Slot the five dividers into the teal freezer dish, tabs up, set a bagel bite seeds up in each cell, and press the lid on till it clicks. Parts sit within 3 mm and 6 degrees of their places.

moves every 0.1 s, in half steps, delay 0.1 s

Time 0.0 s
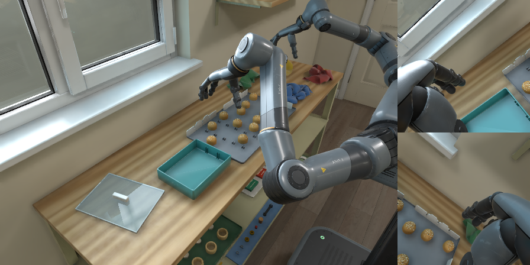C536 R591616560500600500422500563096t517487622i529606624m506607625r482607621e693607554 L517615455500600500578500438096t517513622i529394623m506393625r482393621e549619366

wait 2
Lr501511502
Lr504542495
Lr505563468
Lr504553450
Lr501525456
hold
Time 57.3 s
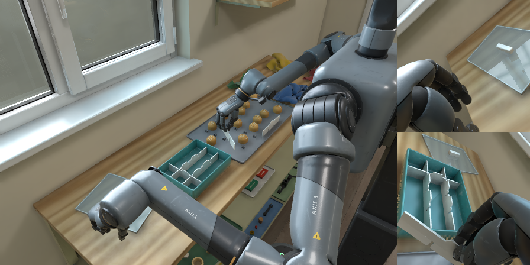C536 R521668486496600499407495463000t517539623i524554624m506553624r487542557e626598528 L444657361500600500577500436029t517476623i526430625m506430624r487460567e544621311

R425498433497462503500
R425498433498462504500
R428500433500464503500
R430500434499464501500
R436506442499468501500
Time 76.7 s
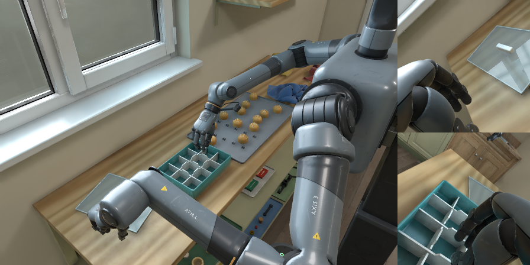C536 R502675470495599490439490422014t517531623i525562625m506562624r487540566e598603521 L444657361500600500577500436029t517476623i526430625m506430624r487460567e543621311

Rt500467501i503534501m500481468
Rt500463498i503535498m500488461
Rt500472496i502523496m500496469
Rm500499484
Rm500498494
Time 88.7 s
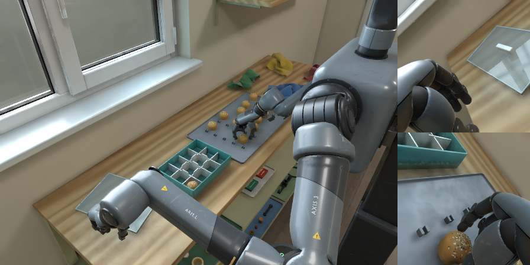C536 R546691508500600500401500517031t517514624i526579625m506544575r487540566e650607521 L444657361500600500577500436029t517476623i526430625m506430624r487460567e543621311

R500500503t500506500i500494500
R500502503
Ri500494500
Rt500501500
Rt500503500i499495499m500500499
R500496500t500507499i499492498m500500497r500501498
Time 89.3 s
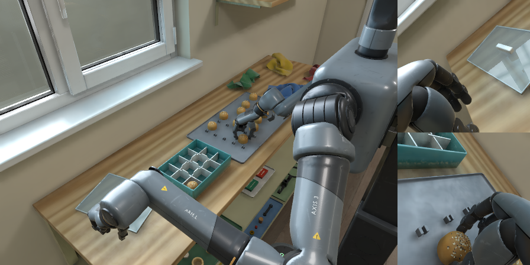C536 R546692508500600500401500517024t517518624i526574625m506544575r487540566e650607521 L444657361500600500577500436029t517476623i526430625m506430624r487460567e543621311

R500480500t501511498i499489497r500500497e497482508
R497460500m500500497
R493436496t502512498i499490498m500500497r500500497
R485420487m500500497r500500497
R464424465m500500497
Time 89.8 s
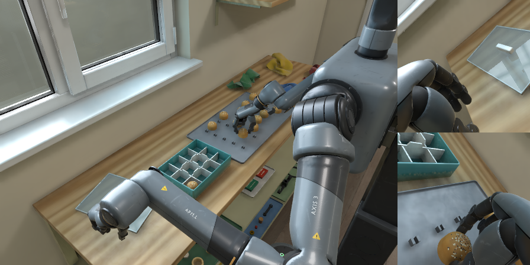C536 R545681508500600500401500517021t516520623i526571625m506544570r487540563e650601523 L444657362500600500577500436029t517476623i526430625m506430624r487460567e543621311

R443442443500498500500t502510498m500500497r500500497
R427468429501498501500
R420488424m500500497r500501497e415554498
R420496422500500503500e408554491
R420498422m500500497r500501498
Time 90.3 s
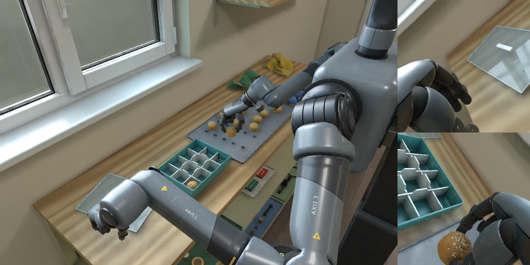C536 R526671489499600500401498516021t516520623i526571625m506544566r487541558e631609524 L444657361500600500577500436029t517476623i526430625m506430624r487460567e543621311

R423500422
R423498422501498501500
R420498422500498503500t502510499m500501499r500501499e405532464
R420500422e405524458
R421500423500500503500e408520452
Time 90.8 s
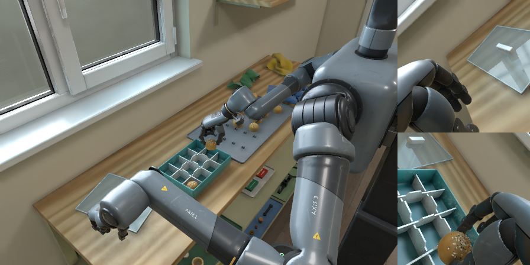C536 R504671468498600500401498515022t516520623i526571625m506545563r486542556e605620515 L444657361500600500577500436029t517476623i526430625m506430624r487460567e543621311

R421500423e412516445
R426500424500498503500e418510443
R430502429500498503500e427506440
R439508439e439504442
R450516451500500503500e452502449
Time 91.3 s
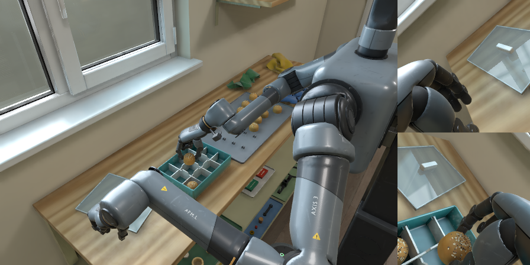C536 R485672448497600501401497514022t516520623i526571625m506545563r486542556e584622499 L444657361500600500577500436029t517476623i526430625m506430624r487460567e543621311

R466524467
R479528481500498503500
R492518494
hold
R501500501
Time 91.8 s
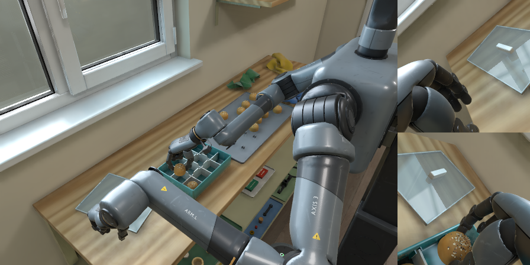C536 R479677443495600501401495513022t516520623i526571625m506545563r486542556e580623493 L444657361500600500577500436029t517476623i526430625m506430624r487460567e543621311

hold
R500504500t502509498i499491498
R500520497500502500500t502507499i499493499
R499538496t502505499i499494499m500500501r500500501
R499540496t502504499i499495499m500499502
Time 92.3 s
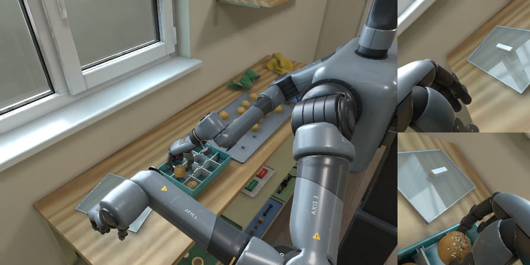C536 R479680443495600501401495514022t517520623i526572625m506545563r486542556e580624492 L444657361500600500577500436029t517476623i526430625m506430624r487460567e543621311

R500530500m500499503r500499502
R501516499t501504500i499496500m500499503r500499503
Rt501504500m500500503r500499503
Rt501503500i500497500
Rm500500502r500500502
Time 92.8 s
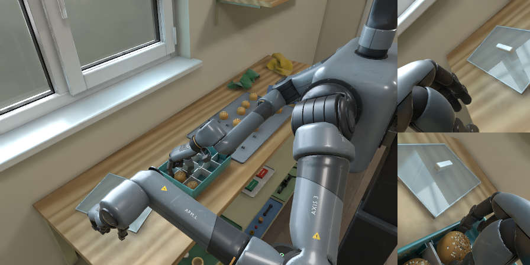C536 R479685442495600501401495514022t517519623i526573625m506544567r487541560e580626490 L444657361500600500577500436029t517476623i526430625m506430624r487460567e543621311

Ri500497499
Rt500501500i500499500m500500499r500500499
R500498500t500499500i500501500m500500499r500500499
Rt500498500i500501500
R500496500t500497500i500501500
Rt500497500i500502500
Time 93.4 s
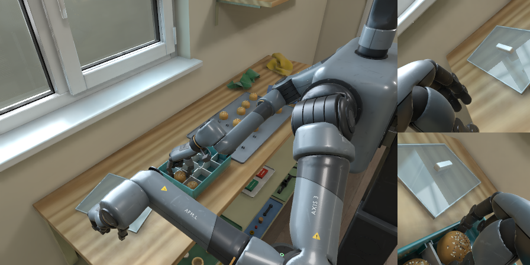C536 R479685442495600501401495514024t517518623i526574626m506544568r487541560e580626490 L444657361500600500577500436029t517476623i526430625m506430624r487460567e543621311

R501494501
R501478501t500497500
R501462507t500499500i500502500m500500501r500500501
R510458534t500501500i500501500m500500504r500499504e512482539
R522464564500498500500i500500499m500500505r500499505e528478559
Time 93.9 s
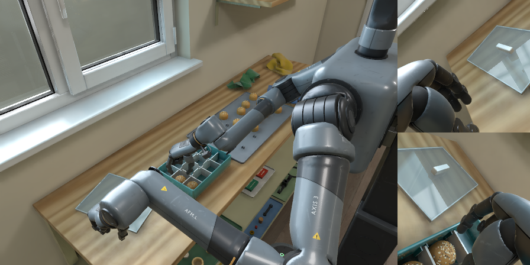C536 R479680443495600501401495514028t517515623i526576626m506544568r487541560e580625491 L444657361500600500577500436029t517476623i526430625m506430624r487460567e543621311

R532476591499496499500m500500505
R537490603500496497500i500499500r500500503
R538498607500498497500m500500502
R537498606500498497500
R537500606500496497500m500500501e558470555
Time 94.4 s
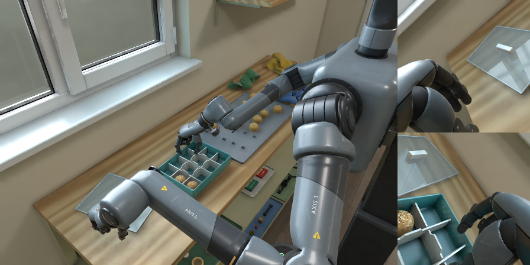C536 R488675469496600501401496512027t517517623i526576625m506544574r487540566e596619511 L444657362500600500577500436029t517476623i526430625m506430624r487460567e543621311

R537500606e557466551
R538500607499496499500e555466544
R538502607500496497500e553464538
R537500606e547462532
R537500606500498497500
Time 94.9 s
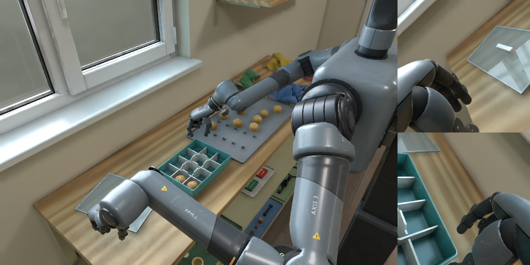C536 R498675497498600500400498508027t517517623i526576625m506544575r487540566e610610522 L444657362500600500577500436029t517476623i526430625m506430624r487460567e543621311

R538500607499496499500
R538500607499496499500
R537502603500498497500
R534504597500498497500
R529510586501498499500
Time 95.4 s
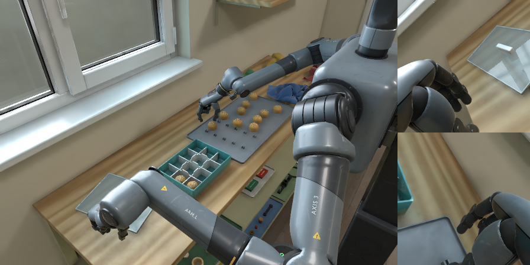C536 R507675523499600500400499506027t517517623i526576625m506544575r487540566e618601527 L444657362500600500577500436029t517476623i526430625m506430624r487460567e543621311

R524516569501498499500
R516524546
R511528529500498500500
R505520511
hold
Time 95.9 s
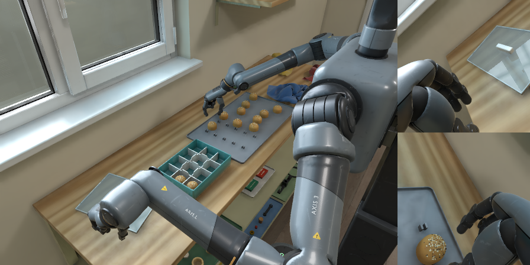C536 R513680539500600500400500504027t517517623i526576625m506544575r487540566e619599528 L444657362500600500577500436029t517476623i526430625m506430624r487460567e544621311

hold
R496508484t500498500i500502500
R491520470t500497500i500503500
R494532470t500497500e489518494
R496538482
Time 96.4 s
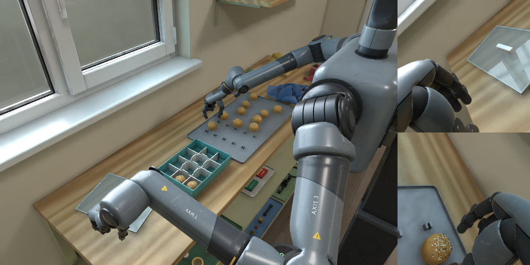C536 R512684535500600500400500503029t517515623i526578625m506544575r487540566e618602527 L444657361500600500577500436029t517476623i526430625m506430624r487460567e543621311

R497536491
R500532497
R501518499500500500500
hold
hold
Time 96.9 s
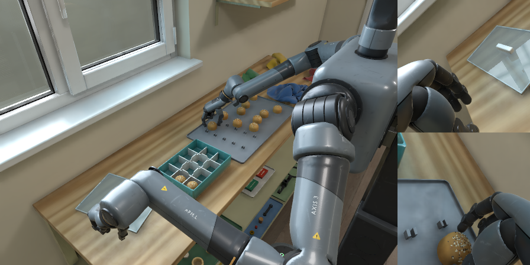C536 R512691534500600500400500503031t517514623i526579625m506544575r487540566e616605525 L444657361500600500577500436029t517476623i526430625m506430624r487460567e543621311

R501500501t500503500i500496500
R500502503t500506500i500494500
hold
Rt500504500i499494499
Rt500501500i500497499
R501496499t500504500i499494499m500500499r500500499
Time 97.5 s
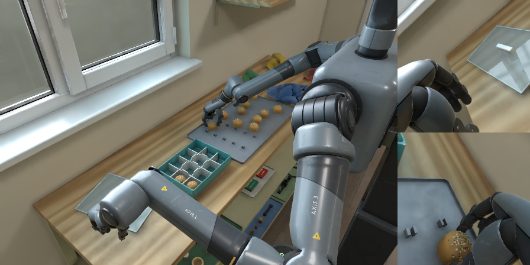C536 R512692534500600500400500503024t517518624i526573625m506544575r487540566e616605525 L444657361500600500577500436029t517476623i526430625m506430624r487460567e543621311

R501480499t501509499i499491499m500500497r500500497
R500460500t501511498i499490498
R494434494t501512498i499489498m500500497r500500497
R489418483i499489497m500500497r500500497
R476424454m500500497
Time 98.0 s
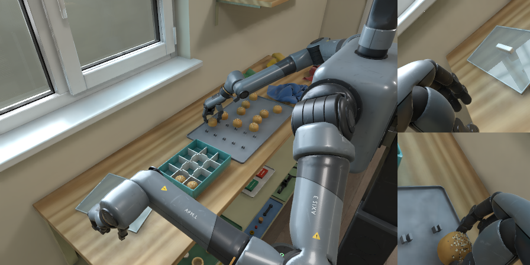C536 R511681533500600500400500503021t516520623i526571625m506544571r487540563e619600528 L444657362500600500577500436029t517476623i526430625m506430624r487460567e543621311

R461444427499502501500i499489498m500500497r500500497
R450468410
R447486404501500501500t503511498i499490498m500500497r500501497e454522486
R447498401e448526480
R447500401500500503500e445532475
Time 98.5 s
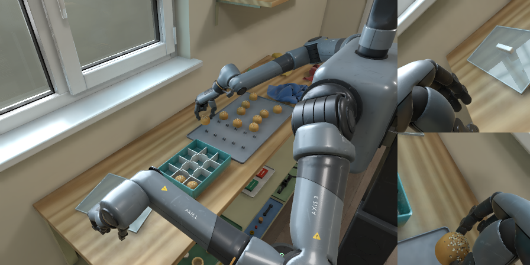C536 R501671515499600500400499504020t516520623i526570625m506544567r487541559e613602526 L444657361500600500577500436029t517476623i526430625m506430624r487460567e543621311

R447500401m500500497r500501498e441532470
R447500401e440530466
R446500402500500503500e437528460
R447500401e436524456
R447500401500502503500e435520452
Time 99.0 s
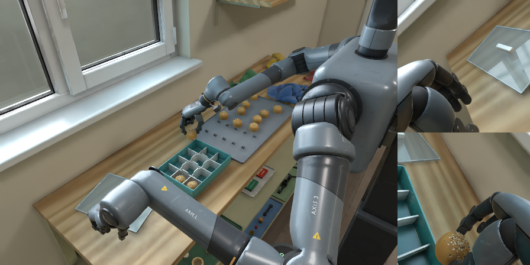C536 R486671485497600500400497504020t516520623i526570625m506544564r487542556e593611515 L444657361500600500577500436029t517476623i526430625m506430624r487460567e543621311

R449498402
R449500405
R453504410501500501500
R458508421500500503500
R468516437
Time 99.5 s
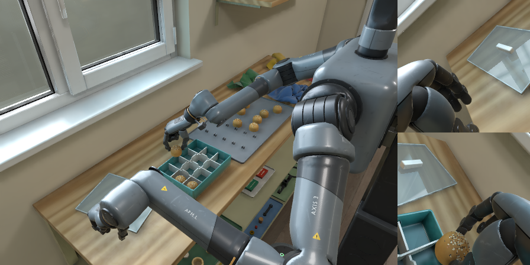C536 R473672462497600500400497505020t516520623i526570625m506544563r487542556e580614502 L444657361500600500577500436029t517476623i526430625m506430624r487460567e543621311

R478524457500500503500
R488526476
R496518490
R499508499
hold
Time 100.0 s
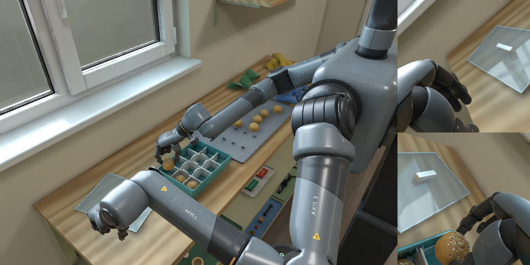C536 R468677452495600500400495505020t516520623i526570625m506544563r486542556e574617492 L444657361500600500577500436029t517476623i526430625m506430624r487460567e543621311

hold
R499516499t502509499i499491498m500501500r500501500
R499534499t502507499i500493498e497506489
R500536497t502506500i500494499
R500524500t501505499i499495499m500500502r500499502
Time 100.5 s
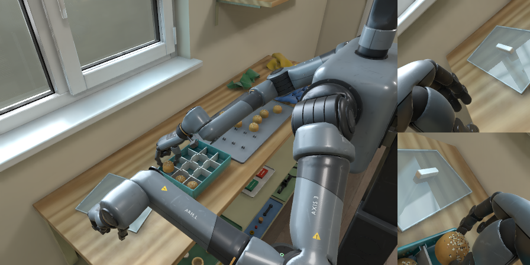C536 R467681451495600500400495505021t517520623i526570625m506545563r486543556e574618491 L444657361500600500577500436029t517476623i526430625m506430624r487460567e543621311

R501514501t501504499i500496499m500499503
Rm500499503r500499503
Rt501504500m500499503
R500498500t501504500i500497500r500499503
Rt501503500r500499501
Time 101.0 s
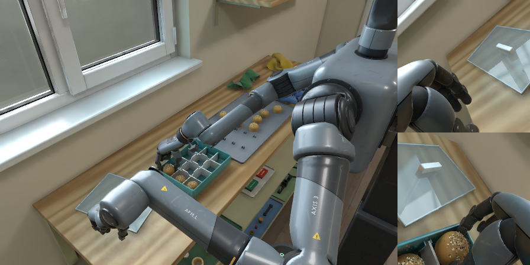C536 R467684452495600500400495505022t517519623i526571625m506544567r487542560e574619490 L444657361500600500577500436029t517476623i526430625m506430624r487460567e543621311

Rt500501500i500499500m500500499r500500499
R500498500t500499500i500500499
R500496500t500499500i500501500
Rt500498500i500502500
R500496500
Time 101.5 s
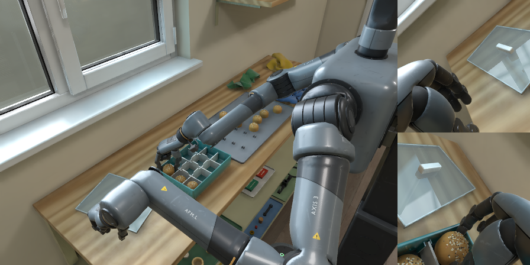C536 R467684452495600500400495505024t517518624i526572625m506544567r487542559e574619490 L444657361500600500577500436029t517476623i526430625m506430624r487460567e543621311

R500494500
R501478501t500501500
R508464506i500501500m500500503r500499503
R530462526t500501500m500500505r500499505
R555470550500498500500i500501500m500500506r500499505
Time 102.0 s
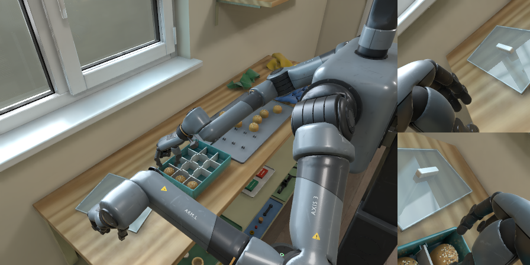C536 R469678452495600500400495505025t517518624i526574625m506543568r487541560e576618495 L444657361500600500577500436029t517476623i526430625m506430624r487460567e543621311

R573482568499496499500i500501500m500500505r500500504e566492578
R582494574500496497500r500500503e574486578
R584500574500496497500
R584502574500496497500
R586502576499496496500m500500501
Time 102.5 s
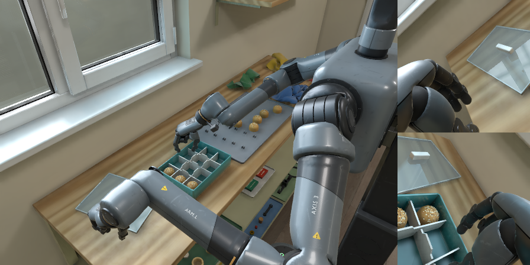C536 R488675471495600500400495502025t517518624i526575625m506543574r487540566e597615514 L444657362500600500577500436029t517476623i526430625m506430624r487460567e543621311

R586502576499496496500
R584500577500496497500e587464545
R584502574500496497500e587458539
R584502574500496497500e588454532
R584502574e586454523
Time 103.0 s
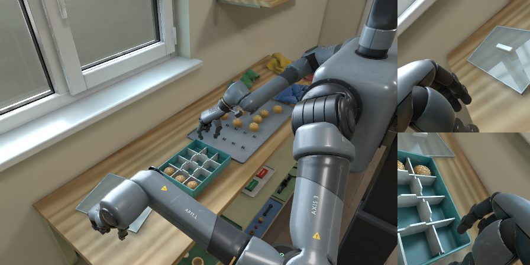C536 R511675491497600500400497499025t517518624i526575625m506543575r487540566e621606525 L444657362500600500577500436029t517476623i526430625m506430624r487460567e543621311

R583500576499496499500e583448518
R583500576500496497500e579440513
R583500576500496497500
R583500576500496497500
R584502574500496497500
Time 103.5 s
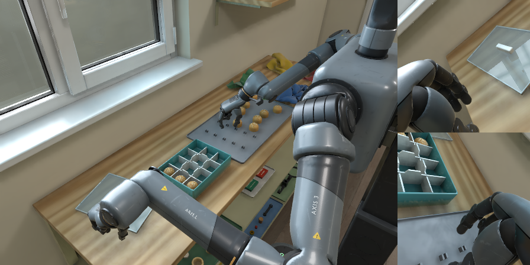C536 R531675509498600500400498496025t517518624i526575625m506543575r487540566e638594528 L444657362500600500577500436029t517476623i526430625m506430624r487460567e543621311

R583500573499496499500
R579502571499496499500
R575504570
R565510560500498497500
R553518547
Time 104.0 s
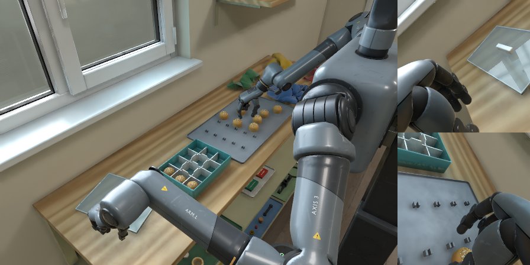C536 R555676530499600500400499492025t517518624i526575625m506543575r487540566e652576526 L444657361500600500577500436029t517476623i526430625m506430624r487460567e543621311

R536526532500498497500
R522530520
R508518509501498499500
hold
hold
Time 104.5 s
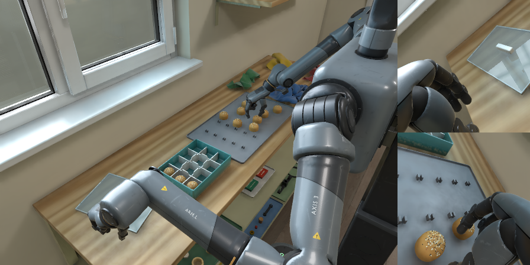C536 R561681536500600500400500491025t517518624i526575625m506543575r487540566e651575526 L444657362500600500577500436029t517476623i526430625m506430624r487460567e543621311

hold
R499508484t500496500i500504500
R498518469
R498530466
R498538477
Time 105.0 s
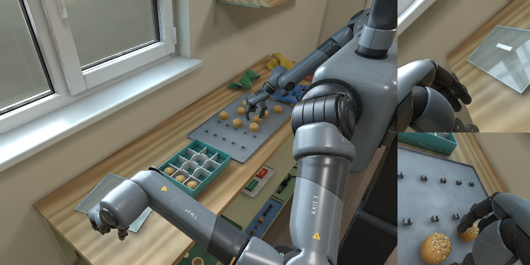C536 R561684532500600500400501490030t517515624i526578625m506543575r487540566e653580526 L444657361500600500577500436029t517476623i526430625m506430624r487460567e543621311

R500540489
R500532497
R500518500
hold
hold
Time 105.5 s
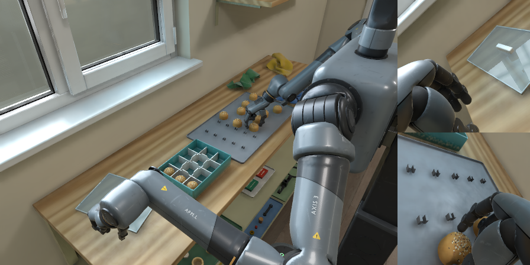C536 R561691530500600500400500491031t517514624i526579625m506543575r487540566e652586526 L444657362500600500577500436029t517476623i526430625m506430624r487460567e543621311

hold
R499500501t500506500i499495500
R498502504
Rt500506500i499495500
Rt500504500i499494500
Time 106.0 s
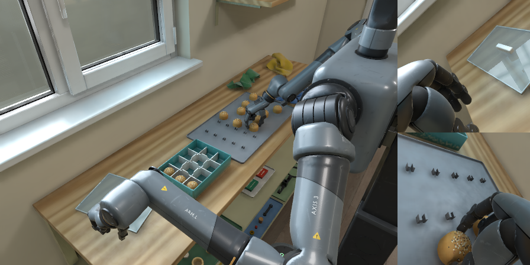C536 R561692531500600500400500491024t517519624i526575625m506543575r487540566e652586526 L444657362500600500577500436029t517476623i526430625m506430624r487460567e543621311

Rt500501500i500497500
R500496500t501505499i500493498m500500498r500500499
R500480500t501510498i499490497m500500497r500500497
R499458499t501511498
R496434493t501512498i499490498m500500497r500500497
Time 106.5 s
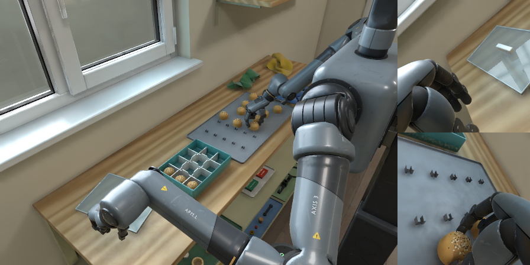C536 R561687531500600500400500491021t516520623i526572624m506543572r487541564e653583526 L444657362500600500577500436029t517476623i526430625m506430624r487460567e543621311

R488420481499500501500m500500497r500500497
R469426458m500500497
R451444434t502510498m500500497r500500497
R441470418500500500500e479528509
R434488411m500500497r500501497e466544513
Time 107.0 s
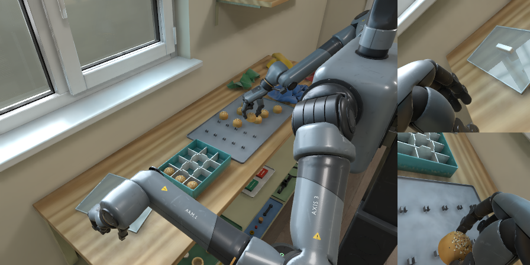C536 R553671520500600500400500491020t516521623i526572625m506543568r487541560e654577525 L444657361500600500577500436029t517476623i526430625m506430624r487460567e543621311

R434498408500500503500
R435500408m500500497r500501498
R436500409
R435498408500500503500
R435500408t503509499m500501499r500501499
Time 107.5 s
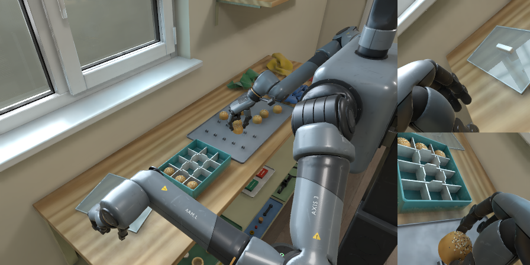C536 R536671495499600500400499491020t516521623i526572625m506544565r487542557e642593528 L444657361500600500577500436029t517476623i526430625m506430624r487460567e543621311

R433500409500500503500
R434498411e416556484
R436498409500500503500e413550478
R436498406e412550468
R437500408e413546461
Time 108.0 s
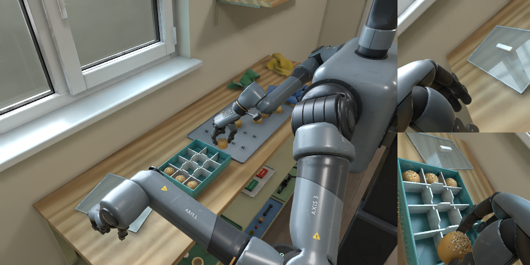C536 R516671468497600500400497491021t517520623i526572625m506544564r486543556e616612522 L444657362500600500577500436029t517476623i526430625m506430624r487460567e543621311

R439500412500500503500e415538457
R440504416e421532454
R448510428e433528453
R458516441499500501500e450524456
R473524460e470520468
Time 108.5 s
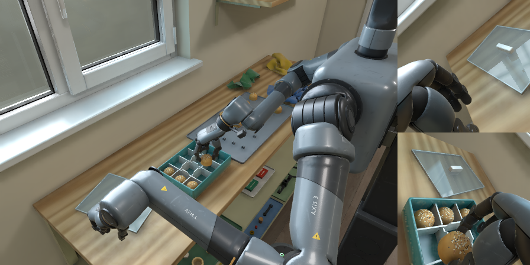C536 R502673447496600500400496491021t517520623i526572625m506544564r486543556e596621510 L444657361500600500577500436029t517476623i526430625m506430624r487460567e543621311

R486526477500500503500e485516478
R495518491
hold
hold
hold
R503520503499502501500t501508499i500493499m500501499
